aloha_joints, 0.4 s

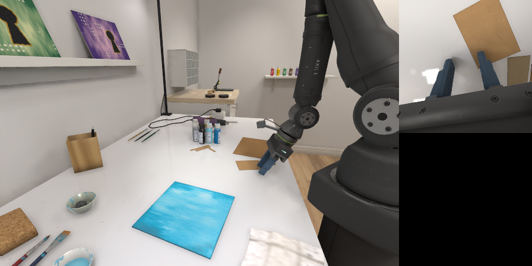R joints 100 39 139 120 28 2, 63 -287 766, 36 -31 -88, -65 -76 0, 40. Camera 550 113 1116, -47 -81 -34, -86 50 -1
[1.737, 0.689, 2.434, 2.086, 0.481, 0.030, 0.36]

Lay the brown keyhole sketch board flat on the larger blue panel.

[1.830, 0.677, 2.480, 2.110, 0.449, -0.023, 0.73]
